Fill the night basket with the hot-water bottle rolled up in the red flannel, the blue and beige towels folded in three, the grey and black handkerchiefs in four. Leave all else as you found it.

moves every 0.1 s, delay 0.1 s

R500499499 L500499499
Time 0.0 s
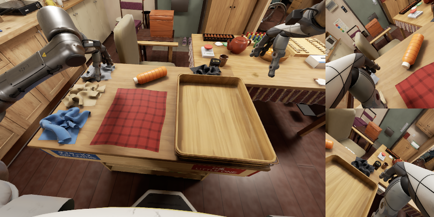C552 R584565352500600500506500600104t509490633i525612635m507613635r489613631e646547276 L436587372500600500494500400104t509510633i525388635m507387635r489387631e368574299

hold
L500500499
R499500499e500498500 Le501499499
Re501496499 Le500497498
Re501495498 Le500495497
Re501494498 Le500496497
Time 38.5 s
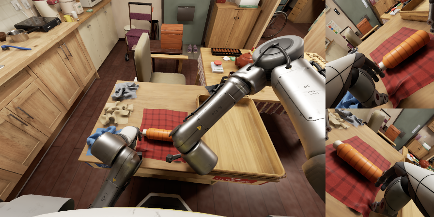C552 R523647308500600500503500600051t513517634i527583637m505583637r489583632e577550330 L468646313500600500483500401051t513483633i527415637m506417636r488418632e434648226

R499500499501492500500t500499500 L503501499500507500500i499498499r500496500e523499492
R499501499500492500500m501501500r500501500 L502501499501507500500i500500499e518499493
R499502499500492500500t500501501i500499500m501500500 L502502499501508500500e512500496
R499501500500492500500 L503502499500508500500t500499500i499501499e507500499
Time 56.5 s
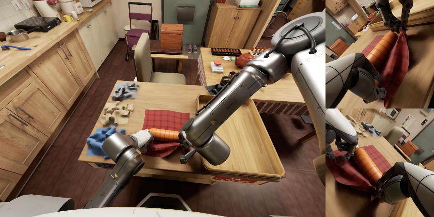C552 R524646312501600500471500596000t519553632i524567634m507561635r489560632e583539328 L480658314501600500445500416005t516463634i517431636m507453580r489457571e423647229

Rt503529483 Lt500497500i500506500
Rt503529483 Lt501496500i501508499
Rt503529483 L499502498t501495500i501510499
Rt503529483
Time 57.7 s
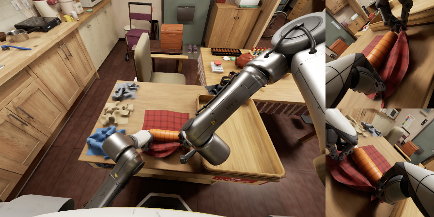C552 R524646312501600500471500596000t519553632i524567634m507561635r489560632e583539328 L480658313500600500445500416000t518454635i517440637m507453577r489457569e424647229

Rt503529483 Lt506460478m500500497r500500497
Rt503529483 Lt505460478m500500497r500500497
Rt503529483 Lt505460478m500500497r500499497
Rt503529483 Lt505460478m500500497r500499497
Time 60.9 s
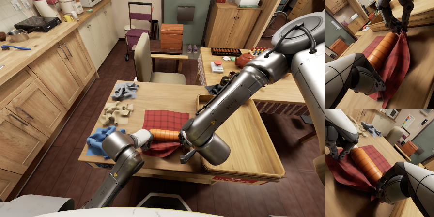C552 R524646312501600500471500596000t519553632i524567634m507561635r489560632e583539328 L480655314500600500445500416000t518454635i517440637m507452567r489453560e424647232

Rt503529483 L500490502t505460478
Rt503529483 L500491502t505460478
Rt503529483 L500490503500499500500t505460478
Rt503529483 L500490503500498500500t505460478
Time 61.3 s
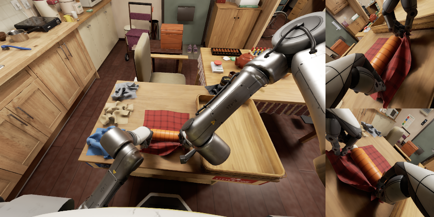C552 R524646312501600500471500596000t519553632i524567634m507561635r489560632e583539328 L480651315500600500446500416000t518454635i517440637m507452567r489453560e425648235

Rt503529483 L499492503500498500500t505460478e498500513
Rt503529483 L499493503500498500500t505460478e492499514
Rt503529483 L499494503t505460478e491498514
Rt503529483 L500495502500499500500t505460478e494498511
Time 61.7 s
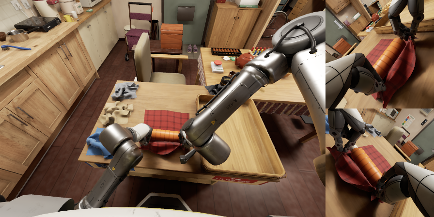C552 R524646312501600500471500596000t519553632i524567634m507561635r489560632e583539328 L480648317500600499448500415000t518454635i517440637m507452567r489453560e423647240

Rt503529483 L500496502t505460478
Rt503529483 L500497501500499500500t505460478
Rt503529483 Lt505460478
Rt503529483 Lt505460478
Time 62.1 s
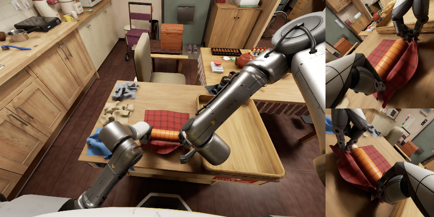C552 R524646312501600500471500596000t519553632i524567634m507561635r489560632e583539328 L480647318500600499449499414000t518454635i517440637m507452567r489453560e423647242

Rt503529483 Lt505460478
Rt503529483 Lt505460478
Rt503529483 Lt505460478
Rt503529483 Lt505460478
Rt503529483 Lt505460478
Rt503529483 Lt505460478
Rt503529483 Lt505460478
Rt503529483 Lt505460478
Rt503529483 Lt505460478
Rt503529483 Lt505460478
Rt503529483 Lt505460478
Rt503529483 Lt505460478
Rt503529483 Lt505460478
Rt503529483 Lt505460478e479495512
Rt503529483 Lt505460478e458487526
Rt503529483 L500499499501500500500t505460478e451481533
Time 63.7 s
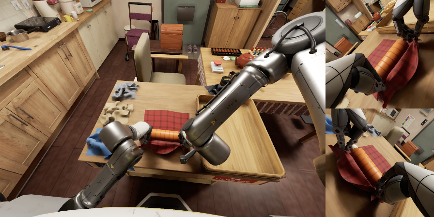C552 R524646312501600500471500596000t519553632i524567634m507561635r489560632e583539328 L479647318500600499449499414000t518454635i517440637m507452567r489453560e414645247

Rt503529483 Lt505460478e452477535
Rt503529483 Lt505460478e456473537
Rt503529483 Lt505460478e460470538
Rt503529483 Lt505460478e464467538
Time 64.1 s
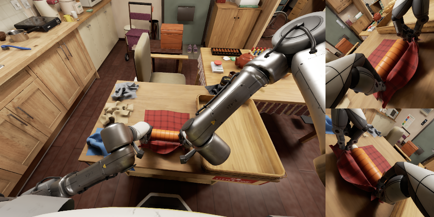C552 R524646312501600500471500596000t519553632i524567634m507561635r489560632e583539328 L480647318500600500450500414000t518454635i517440637m507452567r489453560e395634262

Rt503529483 Lt505460478e468465538
Rt503529483 Lt505460478e479473528
Rt503529483 L500499499t505460478
Rt503529483 Lt505460478
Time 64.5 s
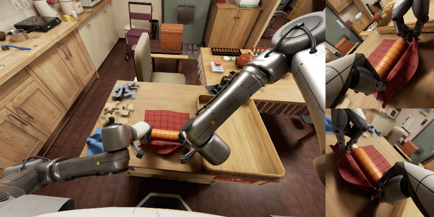C552 R524646312501600500471500596000t519553632i524567634m507561635r489560632e583539327 L480647318500600500450500414000t518454635i517440637m507452567r489453560e386623273

Rt503529483 Lt505460478
Rt503529483 Lt505460478
Rt503529483 Lt505460478
Rt503529483 Lt505460478
Rt503529483 Lt505460478
Rt503529483 Lt505460478
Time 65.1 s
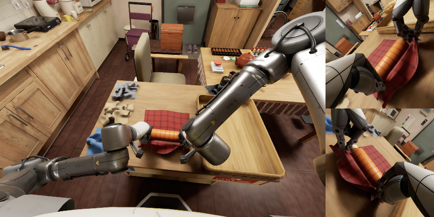C552 R524646312501600500471500596000t519553632i524567634m507561635r489560632e583539328 L480647318500600500449500414000t518454635i517440637m507452567r489453560e386623273

R501497501500501500500t503529483 L501498501t505460478
R501496503t503529483 L501496503500499500500t505460478
R501495505500501501500t503529483 L501494505t505460478
R501494506500501501500t503529483 L501493506t505460478
R502493509500502500500t503529483 L501493508500499501500t505460478
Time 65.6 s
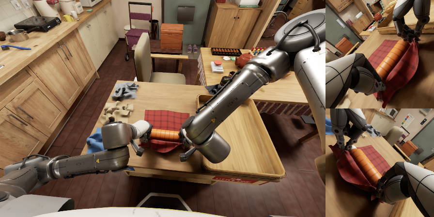C552 R524644314500600500472500596000t519553632i524567634m507561635r489560632e584536327 L480645319500600500450500413000t518454635i517440637m507452567r489453560e387623275

R502493510500502500500t503529483 L501492510500498500500t505460478
R502494511500502500500t503529483 L502493511500498500500t505460478
R502495512t503529483 L502495512500498500500t505460478
R502496512501501500500t503529483 L501496513500498500500t505460478
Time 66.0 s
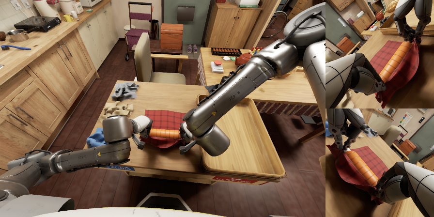C552 R525642319500600499475501597000t519553632i524567634m507561635r489560632e586532326 L480642324500600500452500412000t518454635i517440637m507452567r489453560e389622280

R502497511t503529483 L501497512500498500500t505460478
R501498512500502501500t503529483e501493498 L502498512t505460478
R501498512t503529483 L502498512501498500500t505460478
R502498512500501500500t503529483 L501498512501498500500t505460478
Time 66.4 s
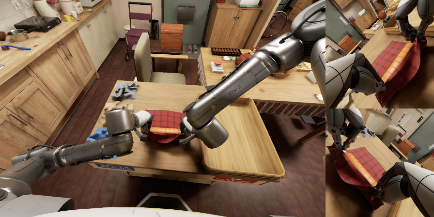C552 R525641325499600500477500597000t519553632i524567634m507561635r489560632e587529325 L481642330500600499454499411000t518454635i517440637m507452567r489453560e390621283

R502498512t503529483 L501498512500498500500t505460478
R502499512500501500500t503529483 L502498512t505460478
R502499512t503529483 L502498512500499500500t505460478
R501499512501501500500t503529483 L501499513501499500500t505460478
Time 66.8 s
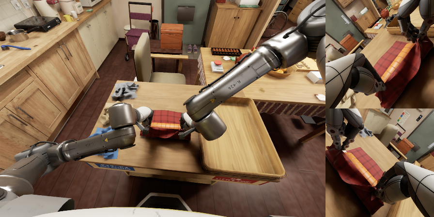C552 R526641330500600499478501598000t519553632i524567634m507561635r489560632e588527324 L481641336500600499457499410000t518454635i517440637m507452567r489453560e392620286

R501499512501501500500t503529483 L502500512501499500500t505460478e502495508
R501499512500501500500t503529483 L502500512t505460478
R502500513500501500500t503529483 L501499512500499500500t505460478
R502500512t503529483 L501500512500498500500t505460478
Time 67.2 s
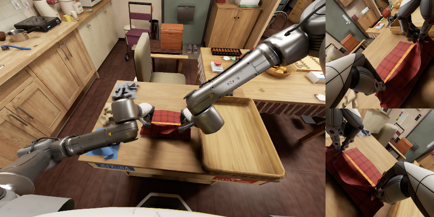C552 R526641336500600500480500598000t519553632i524567634m507561635r489560632e588526324 L482641342500600500458500409000t518454635i517440637m507452567r489453560e392618289

R502500512501501500500t503529483 L502500512t505460478
R502500512t503529483 L502500512t505460478
R502500512500501500500t503529483 L502500512501499500500t505460478
R502500512t503529483i499485494 L502500512t505460478
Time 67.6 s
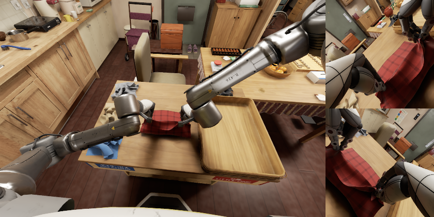C552 R527641342500600500481500598000t519553632i524567634m507561635r489560632e588525323 L482642347500600499459499409000t518454635i517440637m507452567r489453560e394618291

R502501512t503529483 L502500512t505460478
R502501512t503529483 L502500512t505460478
R502501512t503529483e496499501 L502501512t505460478
R502502512500501500500t503529483 L501503512t505460478
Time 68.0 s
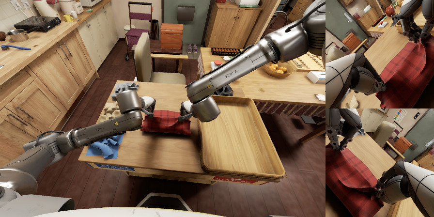C552 R528642348500600500481500598000t519553632i525567634m507561635r489560632e588525323 L483642353500600500460500408000t518454635i517440637m507452567r489453560e396617294

R502504511t503529483 L501504511t505460478
R502506510t503529483 L502505510t505460478
R502507509t503529483 L502506510t505460478
R502507508t503529483 L502507508t505460478
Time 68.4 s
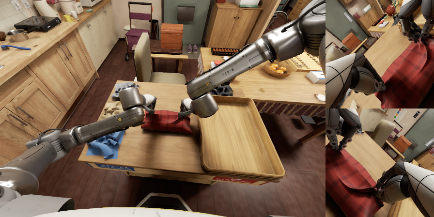C552 R528645353500600499482501598000t519553632i525567634m507561635r489560632e587526324 L483645358500600500460500408000t518454635i517440637m507452567r489453560e398617295

R501507507t503529483 L501507507t505460478
R501506506t503529483 L501506506t505460478
R501505505t503529483 L501505505t505460478
R500503503t503529483 L501504503t505460478
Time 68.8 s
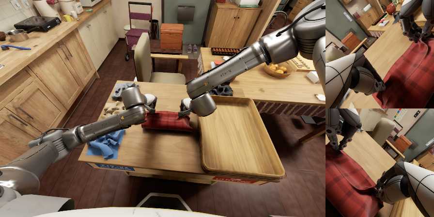C552 R529648356500600499482501598000t519553632i525567634m507561635r489560632e587529325 L484648362500600500460500408000t518454635i517440637m507452567r489453560e399617296

R500502501t503529483 L500502501t505460478
Rt503529483 Lt505460478
Rt503529483 L500499499t505460478
Rt503529483 Lt505460478
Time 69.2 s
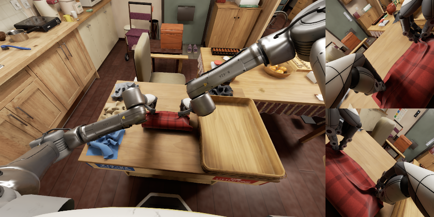C552 R529649357500600500482500598000t519553632i525567634m507561635r489560632e586530325 L484649363500600500460500408000t518454635i517440637m507452567r489453560e399617295

Rt503529483 Lt505460478
Rt503529483 Lt505460478
Rt503529483 Lt505460478
Rt503529483 Lt505460478
Rt503529483 Lt505460478
R500500500t503529483 L500500499t505460478
R500501500t503529483 L500501500t505460478
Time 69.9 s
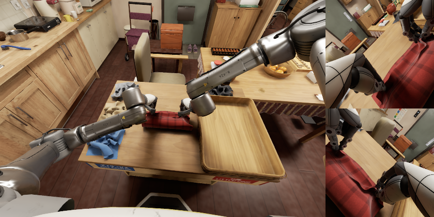C552 R529649357500600500482500598000t519553632i525567634m507561635r489560632e586530325 L484649363500600500460500408000t518454635i517440637m507452567r489453560e399617295

R500502500t503529483 L500502500t505460478
R500502501t503529483 L501503500t505460478
R500503501t503529483 L501503500t505460478
R501503501t503529483 L500503500t505460478
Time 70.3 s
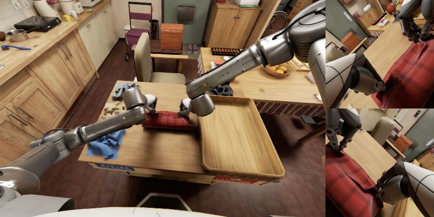C552 R529650358500600499482500598000t519553632i525567634m507561635r489560632e586531325 L484651363500600500460500408000t518454635i517440637m507452567r489453560e399618295

R501502500t503529483 Lt505460478
R500501500t503529483 L500501499t505460478
R500501500t503529483 L500501499t505460478
Rt503529483 Lt505460478
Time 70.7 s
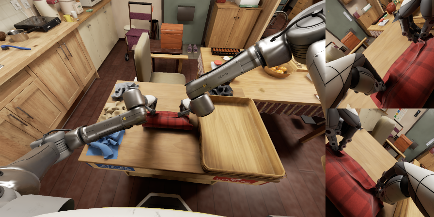C552 R529651358500600500482500598000t519553632i525567634m507561635r489560632e586532326 L484652363500600500460500408000t518454635i517440637m507452567r489453560e399618295

Rt503529483 Lt505460478
Rt503529483 Lt505460478
Rt503529483 Lt505460478
Rt503529483 Lt505460478
R500500499t503526485i498487495m499488495r500501500 L501499500t505464481i508540479m500500501r500501501
R500500500t500509494i499493498m499496497r500505500 L501499501t501482491i504522490m500501505r500502504
R500500501t497487501i500501500m500506499r500510500 L501499501t498506498i500499498m500499508r500503508
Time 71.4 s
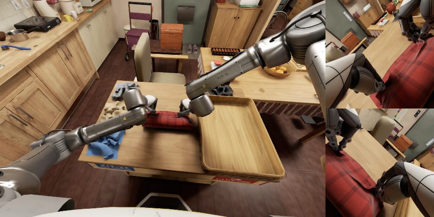C552 R529652359500600500482500598000t519553632i525567634m506561635r489562632e586532326 L484652364500600500460500408000t518454635i518440637m507452569r489454562e399618295

R500499501t496477502i500505501m501511500r500510500 L500499501t497516499i498486499m500501510r500500507
R500499501t496475503i500506502m501512501 L500499501t497517500i497486499m500501508r500501506
Rt498487502m500506501 L501499501i499490500r500501504
R500499501i500501500m500501500 L501499501t500503500i500498500
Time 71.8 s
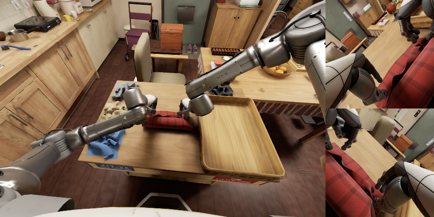C552 R529652359500600500482500598028t515529634i525572636m507573635r489572632e586532326 L484652365500600500460500408014t515471634i516428635m507453580r489456570e400618295

Rt500501500i500499500 L501499501
R500499501 L501499501
hold
R500500501 L501500501
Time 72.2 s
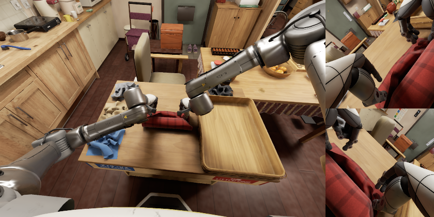C552 R528652360500600500482500598026t515529634i525571636m507572635r489572632e585532326 L484652365500600500460500408014t515470634i516428635m507453580r489457571e400618296

hold
R501499500 L501499500
hold
L500499499
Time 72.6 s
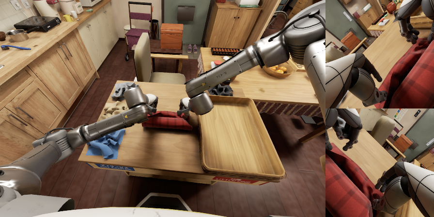C552 R529652361500600500482500598026t515529634i525571636m507572635r489572632e585532326 L485652366500600500460500408014t515470634i516428635m507453580r489457571e400618296

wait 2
R500498502 L500497503
R500496506 L501495506
R501493509 L501492508
R501490510 L500489510
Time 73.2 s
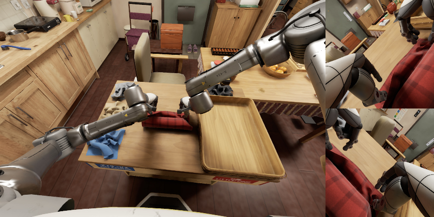C552 R529651363500600500482500598026t515529634i525571636m507572635r489572632e585531326 L485651368500600500460500408014t515470634i516428635m507453580r489457571e401617298

R502485507e497486498 L498484508
R504481503e499481496 L497480504
R506479501 L495479502500500500500
R507480500 L494480501e495487508
